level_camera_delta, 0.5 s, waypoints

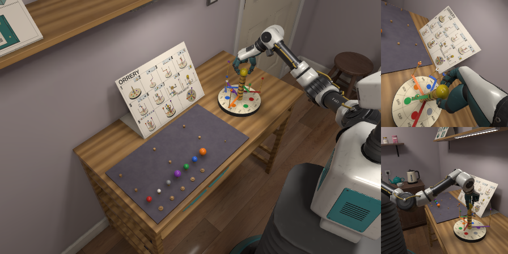R 256 904 1163, 1 100 0, -99 1 11, 34, tips 15 21 124, 24 70 125, 6 70 125, -10 41 58, -21 41 52. Base. Camera 1902, 0 75 67, 100 0 0

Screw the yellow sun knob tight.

R500500499500605501485t501516496i499494499m500494498r499503498l500501499 B500500500
